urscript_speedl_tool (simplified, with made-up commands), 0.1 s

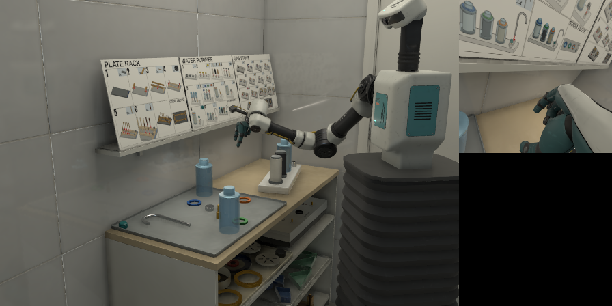R 35 413 1929, -28 95 16, -15 -21 97, 33, tips 15 14 124, 15 80 126, 6 43 74, -10 41 66, -21 39 60. Base. Camera 654, 0 24 97, 100 0 0

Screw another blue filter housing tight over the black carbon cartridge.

speedl(in_tool([0.000, 0.000, 0.000, 0.00, 0.00, 0.00]), a=5)
rq_move(167)
set_thumb([0.000, 0.000, 0.000])
set_index([0.000, 0.000, 0.000])
set_middle([0.000, 0.000, 0.000])
set_ring([0.000, 0.000, 0.000])
set_little([0.000, 0.000, 0.000])
set_base([0.062, 0.055, 0.17])
